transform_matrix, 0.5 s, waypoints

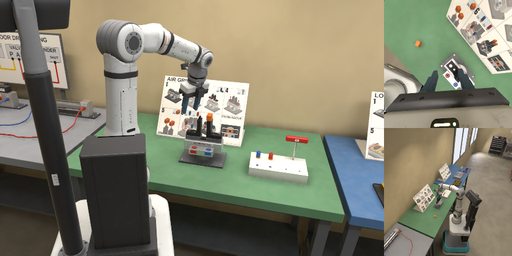R 374 -241 231, 22 13 -97, 52 -86 0, 50. Base. Camera -727 -76 678, 89 -14 -43, -15 -99 2
matrix: 0.828 0.516 0.220 0.374 0.499 -0.856 0.134 -0.241 0.257 -0.001 -0.966 0.231; gripper: 0.050
base: 0.000 0.000 0.000

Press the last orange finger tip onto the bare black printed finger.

matrix: 0.928 -0.346 0.140 0.392 -0.342 -0.938 -0.056 -0.150 0.151 0.004 -0.988 0.176
base: 0.001 0.000 0.000
